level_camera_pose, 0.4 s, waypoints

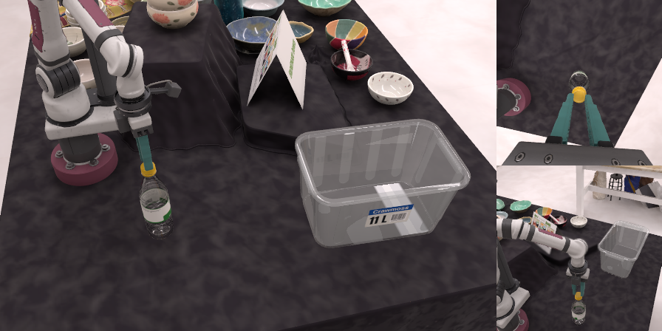R -225 732 781, 0 100 0, 41 0 -91, 22. Camera 966, -1 69 72, 100 1 0
R444683445500600500541500409022

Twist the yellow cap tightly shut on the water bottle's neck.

R444686446
